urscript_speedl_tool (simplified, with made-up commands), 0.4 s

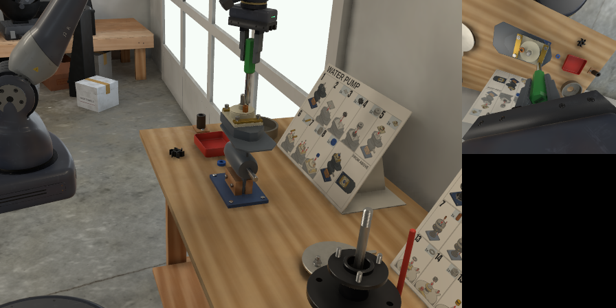R 62 348 1282, -1 100 -1, -82 0 57, 25. Base. Camera 700, 2 43 90, 100 -4 0

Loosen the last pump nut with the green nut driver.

speedl(in_tool([-0.001, 0.003, 0.023, 0.00, 0.00, -0.04]), a=5)
rq_move(255)
set_base([0.000, 0.000, 0.000])
